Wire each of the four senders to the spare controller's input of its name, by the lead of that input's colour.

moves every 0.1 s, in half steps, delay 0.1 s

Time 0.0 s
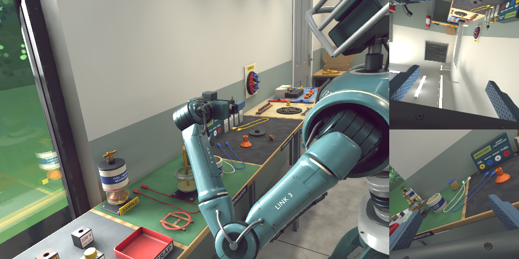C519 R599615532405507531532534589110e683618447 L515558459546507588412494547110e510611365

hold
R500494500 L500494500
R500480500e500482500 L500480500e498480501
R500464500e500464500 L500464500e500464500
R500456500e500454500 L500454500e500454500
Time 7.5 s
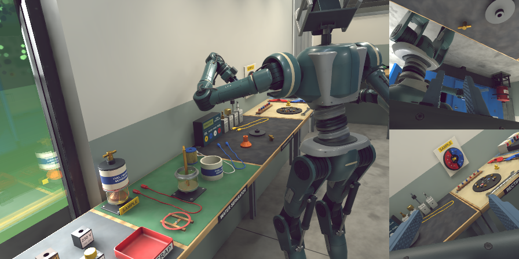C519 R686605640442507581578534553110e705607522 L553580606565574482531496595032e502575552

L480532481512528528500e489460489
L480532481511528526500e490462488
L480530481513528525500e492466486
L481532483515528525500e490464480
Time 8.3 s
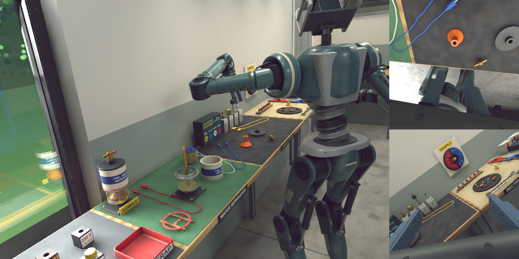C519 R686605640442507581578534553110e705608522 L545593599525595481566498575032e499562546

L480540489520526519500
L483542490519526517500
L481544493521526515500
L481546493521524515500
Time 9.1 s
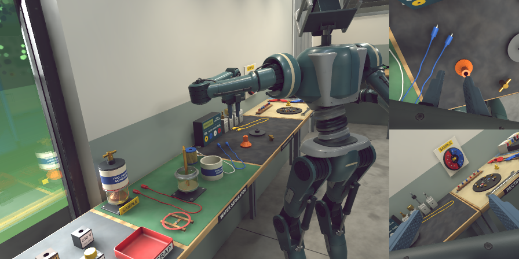C519 R686605640442507581578534553110e705608522 L537612596498600507589499545032e498563530

L482560503523524508500
L481562505523524508500
L481564507522522506500
L484562509520520505500
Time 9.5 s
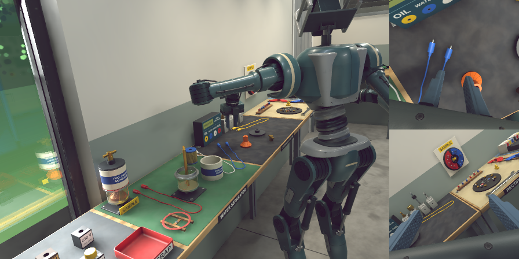C519 R686605640442507581578534553110e705608522 L533625596494597523596500528032e499562520

L488550508516514504500
L491534507511510503500
L495516504
L498506501
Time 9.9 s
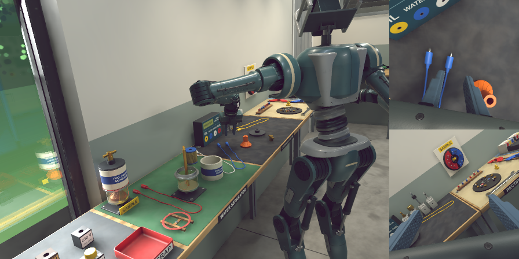C519 R686605640442507581578534553110e705608522 L530635598494594533598500518032e500562516

hold
hold
L493520506
L485540514
L484550517
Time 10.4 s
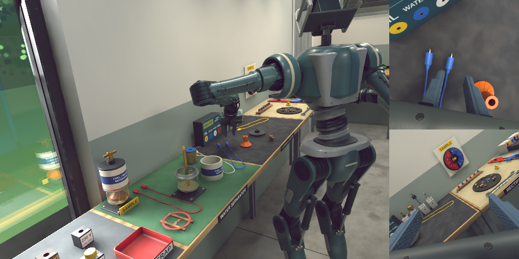C519 R686605640442507581578534553110e705608522 L530636598494594534598500518032e500562517

L486548516
L491540513
L497532511
L498524509
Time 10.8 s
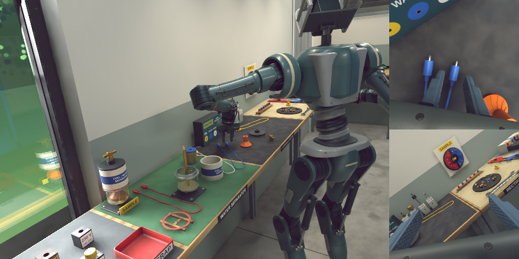C519 R686605640442507581578534553110e705608522 L527646602494594533598500518032e500567521

L500520508
L499512504
hold
hold
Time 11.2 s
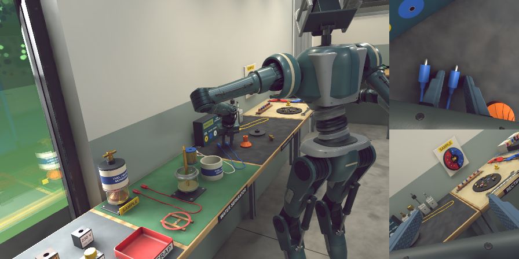C519 R686605640442507581578534553110e705608522 L526650603494594533598500518032e500569523

L500500500500498500468
hold
hold
hold
hold
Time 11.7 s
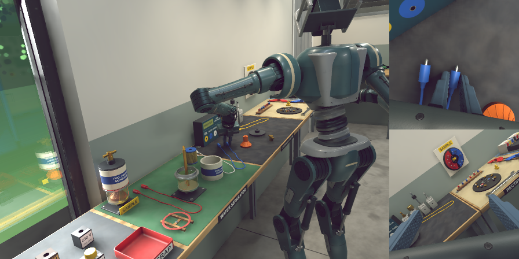C519 R686605640442507581578534553110e705608522 L526650603493594533598500519014e500570523

hold
L502498501
L509484504
L521466507
L534446511
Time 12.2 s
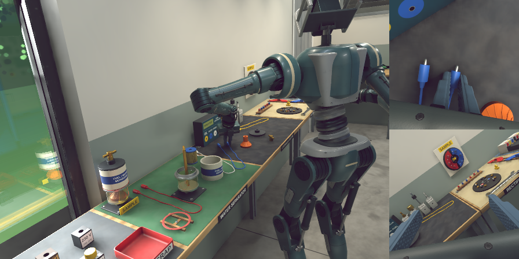C519 R686605640442507581578534553110e705608522 L527649604493594533598500519013e500570523

L544430517500498500500
L553420519500496500500
L555412520
L558410523500496500500
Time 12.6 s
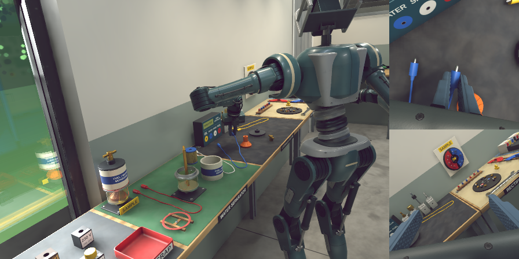C519 R686605640442507581578534553110e705608522 L536635607493594533598500521013e499570527

L561410525500494500500
L562412529500492500500
L561418533500488500500e514502604
L555440543500480500500
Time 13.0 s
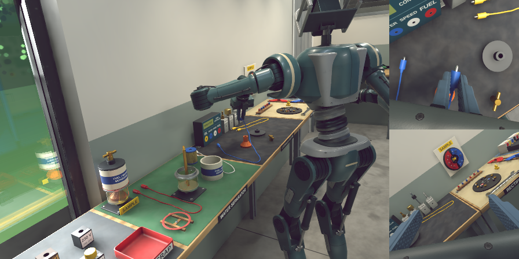C519 R686605640442507581578534553110e705608522 L549617612492594533597500525013e500572541

L543470550500474500500
L515524548500470500500
L486570541500468500500
L468598534500470500500
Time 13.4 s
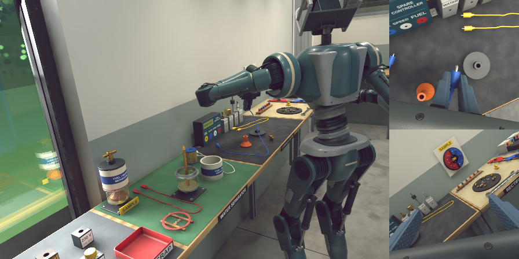C519 R686605640442507581578534553110e705607522 L557610621486594531591500541013e505574561

L462602533502472499500
L462596542502472499500
L464584551500468500500
L468566565500466500500
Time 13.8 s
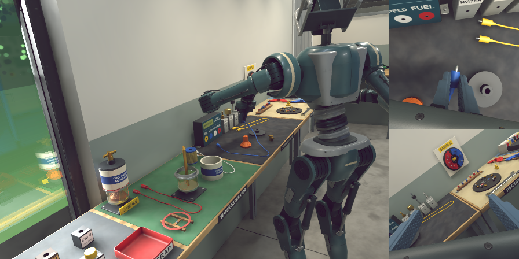C519 R686605640442507581578534553110e705607522 L550630629480594528580500560013e508582561

L473548574501466502500
L479532574502470501500
L484518569502474499500
L488508555502480499500
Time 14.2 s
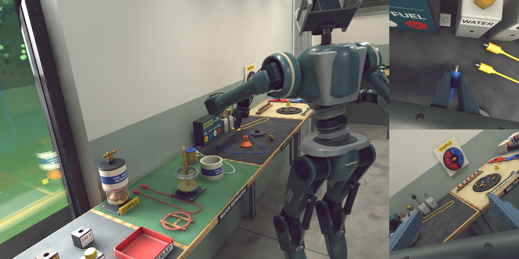C519 R686605640442507581578534553110e705607522 L544641643474594522564500577013e515587571

L492504538500486500500
L497502519
hold
hold
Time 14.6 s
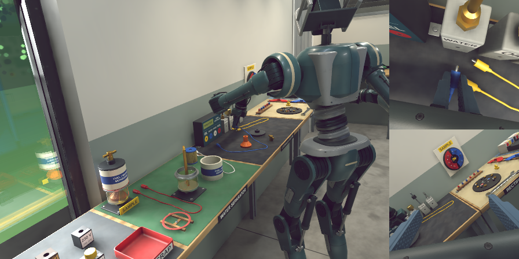C519 R686605640442507581578534553110e705607522 L543643652472594519555500583013e520588577

hold
hold
L500500500500498500500
L499500498
hold
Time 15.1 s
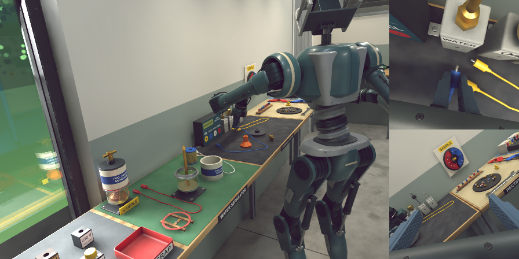C519 R686605640442507581578534553110e705607522 L543642652472594519555500584013e520588577

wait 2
L498500501
L494500502
L490500503
L489500505
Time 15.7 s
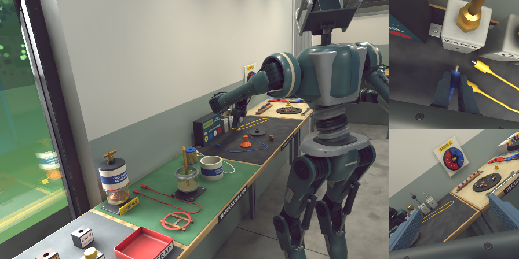C519 R686605640442507581578534553110e705607522 L542643651472594519555500584013e519588577

L491498505
L491498505
L488500503
L488500503
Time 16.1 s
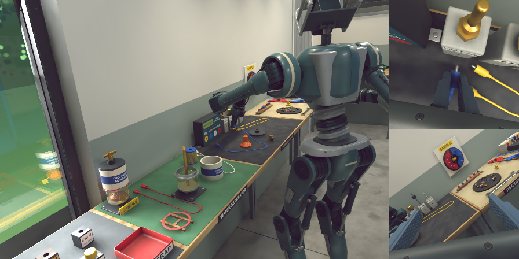C519 R686605640442507581578534553110e705607522 L540642652472594519555500584013e519587577

L488500503
L489498505
L489500505
L491500505501502502500
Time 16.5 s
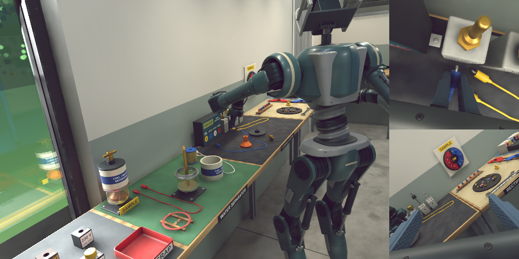C519 R686605640442507581578534553110e705607522 L537642653472594519555500584013e519587576

L491500505
L489498505500500500500
L490500507
L490502507
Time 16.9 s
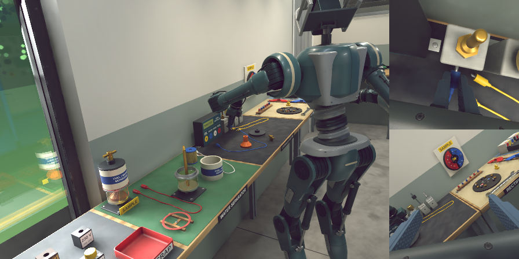C519 R686605640442507581578534553110e705607522 L535642654472594519555500583013e518586577

L490502507
L486502508
L484502511
L482502511
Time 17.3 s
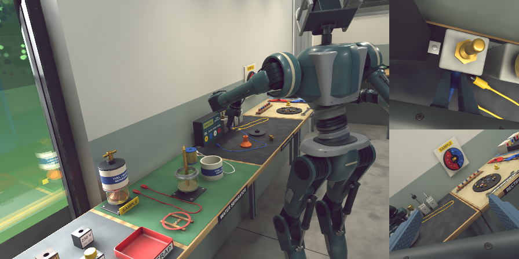C519 R686605640442507581578534553110e705607522 L534642655472594519555500583013e518586577

L482502511
L480502512
L475502515
L472502518
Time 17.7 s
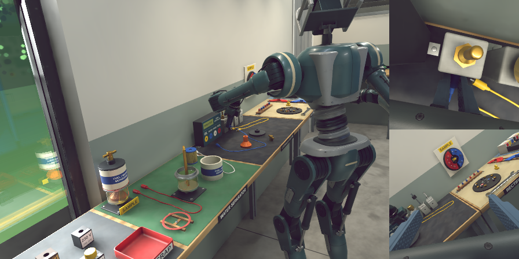C519 R687605639442507581578534553110e705607522 L534642655473595518555500583013e519586577

L496504501501500502500
L496502501503500503500
hold
hold
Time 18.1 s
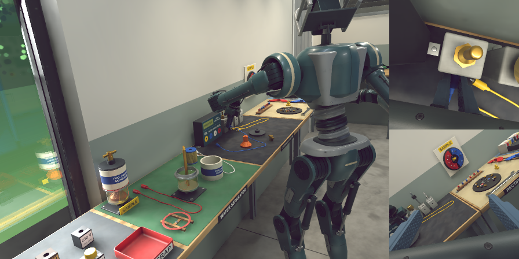C519 R686605640442507581578534553110e705607522 L534642655473595518555500583013e518585577

hold
hold
L498502499503500503500
L501502496
L503502495
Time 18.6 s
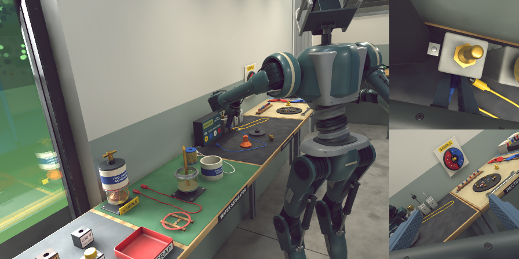C519 R686605640442507581578534553110e705607522 L534642655472594519555500583013e518586577

hold
hold
L500500500500500500500
hold
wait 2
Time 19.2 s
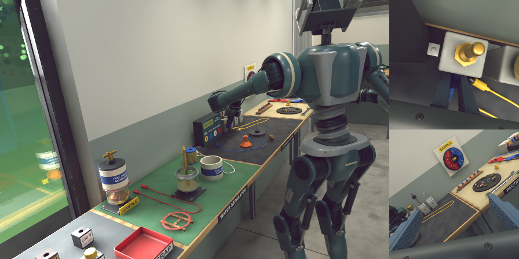C519 R686605640442507581578534553110e705607522 L534642655471594520556499583013e518586577

L499500498500500500519
hold
hold
hold
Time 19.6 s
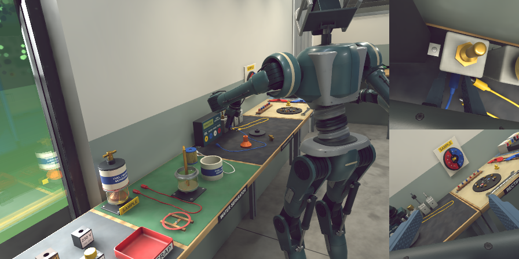C519 R686605640442507581578534553110e705607522 L534642655471594520556499583031e518586576

L503494497
L509478487498500501500
L509460473
L508444454
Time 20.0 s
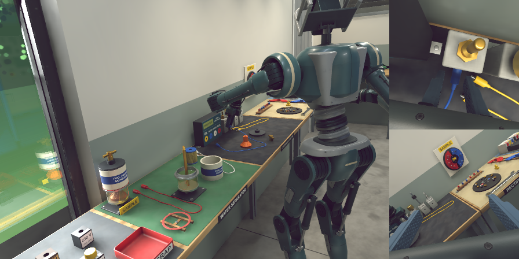C519 R686605640442507581578534553110e705607522 L535639653471594519556500583032e517585576

L501442435500502500500
L485456415500504500500
L472474400498506499500
L464490392
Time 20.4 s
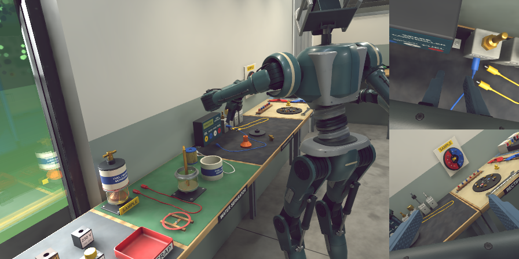C519 R686605640442507581578534553110e705607522 L534629639471594520557500582032e510581567

L461498390498504499500
L459502391498504501500
L459506395498504501500
L458516402500504500500
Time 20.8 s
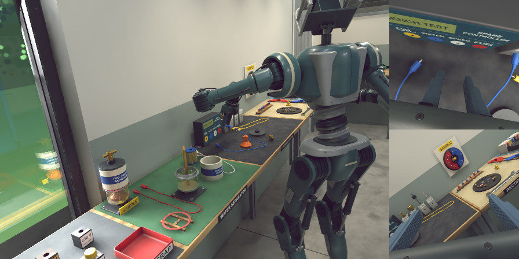C519 R686605640442507581578534553110e705607522 L526628616472594520560500580032e501575545

L458530414499504498500
L460546438
L465554464498502501500
L477548484
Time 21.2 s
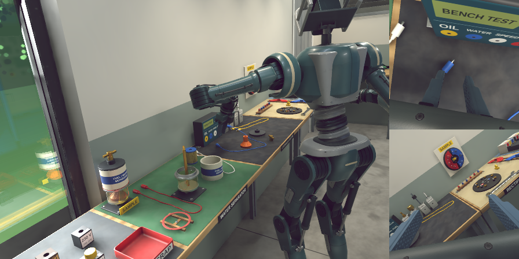C519 R686605640442507581578534553110e705607522 L518635600473594521562500579032e499567525

L486532494
L493516498
hold
hold
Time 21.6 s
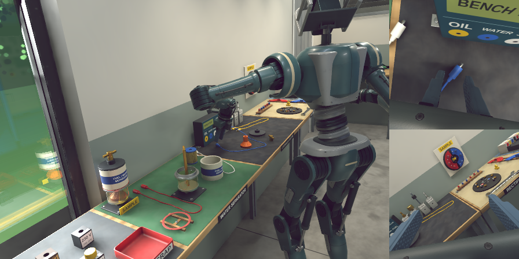C519 R686605640442507581578534553110e705607522 L515641599473594520562501578032e499567523

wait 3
L501498502
hold
hold
L501500502
hold
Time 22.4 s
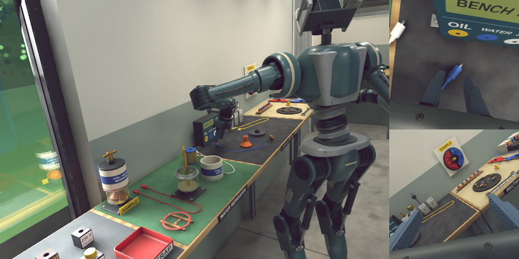C519 R686605640442507581578534553110e705607522 L515641599473594520562501578032e499568523

hold
L499502498500506500500
L499502498502514499500
L499504498501520498500
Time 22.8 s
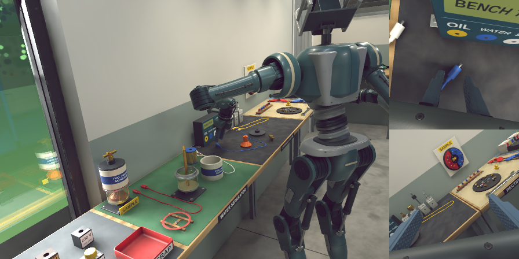C519 R686605640442507581578534553110e705607522 L515641599473594521563501578032e499568523

L499504498499524498500
L500504500500524500500
L498502501500524500500
L498502499500524500500
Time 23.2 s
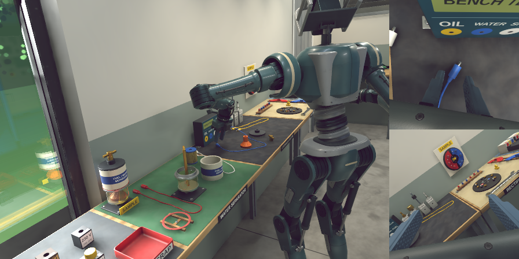C519 R686605640442507581578534553110e705607522 L515642599477594525575500567032e499566520

L499504498500524500500
L499504498502524499500
L500504500502522499500
L498510501500520500500
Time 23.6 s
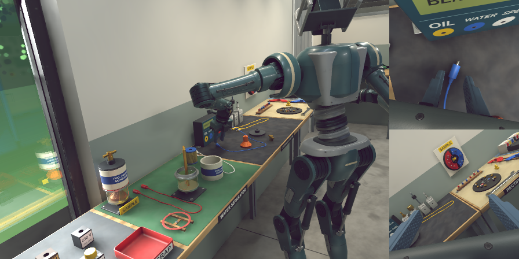C519 R686605640442507581578534553110e705607522 L515643599482594529585500553032e500563518

L499516502500518500500
L497522505499512498500
L498524509
L496526509500502500500
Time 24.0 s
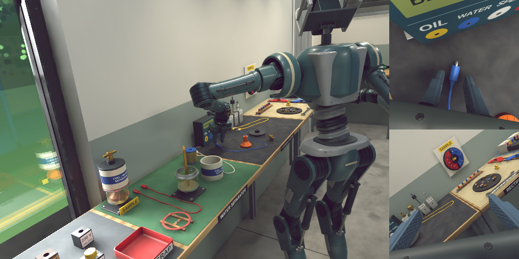C519 R686605640442507581578534553110e705607522 L514646599486594531591500542032e500564517

L496524509
L497514505
L501506502
hold
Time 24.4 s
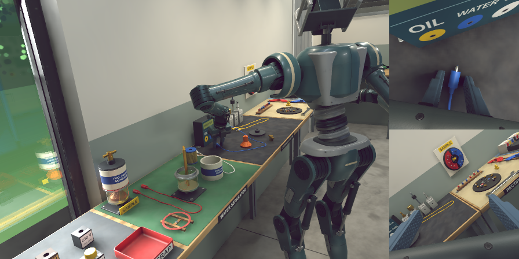C519 R686605640442507581578534553110e705607522 L513650601486594531591500541032e500566520

L500500500500500500468
hold
hold
hold
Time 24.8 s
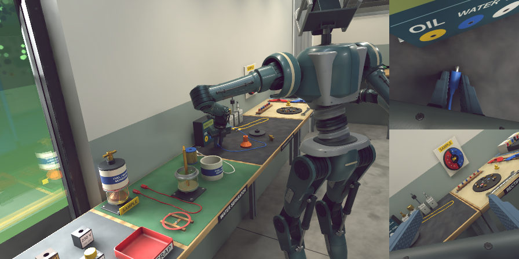C519 R686605640442507581578534553110e705607522 L513650601486594531591500541014e500566520

hold
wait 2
L504488507500494500500
L508472514500488500500
L513454525500480500500
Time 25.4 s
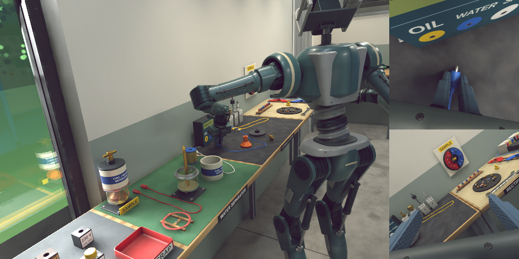C519 R686605640442507581578534553110e705607522 L514649602486594531590500543013e500566520

L515442533500474500500
L518438536500468500500
L520440534500464500500
L517462524500462500500
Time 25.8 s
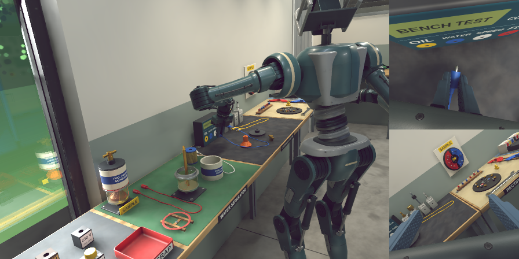C519 R686605640442507581578534553110e705607522 L517637608480594527580499560013e499568525

L510488514500462500500
L500520508500466500500
L492538510500472500500
L488544510500480500500
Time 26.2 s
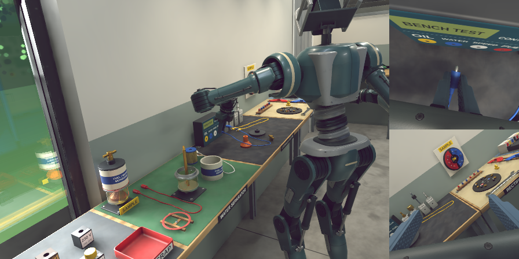C519 R686605640442507581578534553110e705607522 L519636612474594522562499579013e500573533

L486536510500486500500
L491522505
hold
hold
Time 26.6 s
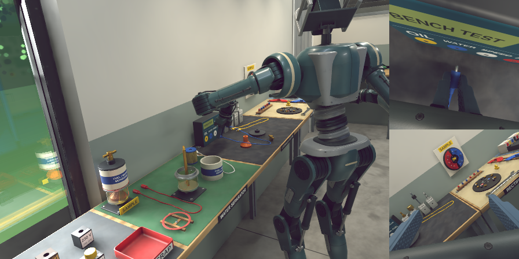C519 R686605640442507581578534553110e705607522 L517642613472594519555499584013e501577536

hold
hold
L496500501
L492498502
L489498505
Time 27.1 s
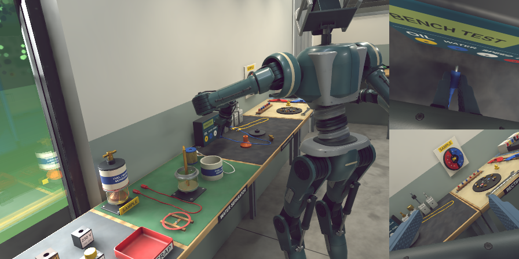C519 R686605640442507581578534553110e705607522 L516642613472594519555499583013e501577536

L489498505499500502500
L489500505
L488500503
L488500503
